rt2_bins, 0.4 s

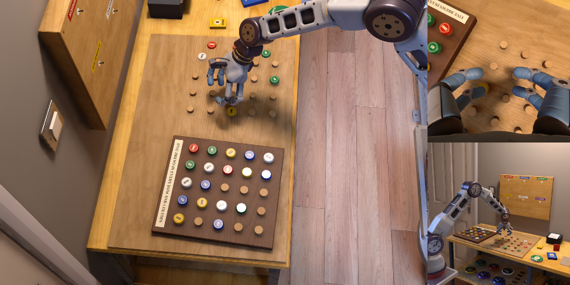R 985 -143 72, 44 23 -87, 45 -89 -1, 46, tips 18 -31 131, 18 31 131, -18 31 131, -18 -31 131. Base. Camera 821 720 1370, 11 -47 -88, -99 -11 -6

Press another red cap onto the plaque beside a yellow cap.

0 134 54 126 128 128 115 162 128 128 128 128 128 128 128 128 128 128 128 128 128 128 128
